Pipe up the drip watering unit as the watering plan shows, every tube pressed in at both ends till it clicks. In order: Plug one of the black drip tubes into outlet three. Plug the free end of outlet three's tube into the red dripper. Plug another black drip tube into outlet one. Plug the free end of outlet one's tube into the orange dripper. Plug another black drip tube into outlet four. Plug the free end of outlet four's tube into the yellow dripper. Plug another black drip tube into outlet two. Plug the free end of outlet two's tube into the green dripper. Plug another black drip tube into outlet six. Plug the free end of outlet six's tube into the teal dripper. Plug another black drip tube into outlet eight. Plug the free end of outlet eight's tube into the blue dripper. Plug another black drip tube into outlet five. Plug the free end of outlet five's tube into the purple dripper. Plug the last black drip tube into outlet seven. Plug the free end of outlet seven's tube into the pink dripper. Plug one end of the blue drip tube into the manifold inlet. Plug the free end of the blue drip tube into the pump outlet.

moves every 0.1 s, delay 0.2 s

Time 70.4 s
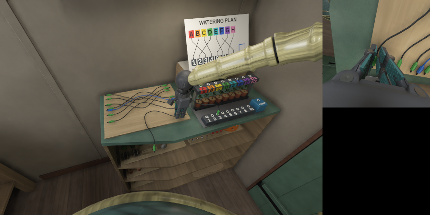C545 R524645391495600505483494598011e610522330

R473462499506513511500
R473463499506513512500
R473463498506513512500
R473464498506513512500e494474484
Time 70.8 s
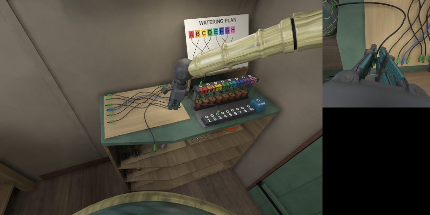C545 R512628390481597517504483598011e611512324

R473464499506513512500
R473464498505513512500
R473463498504513513500
R474464498504512513500
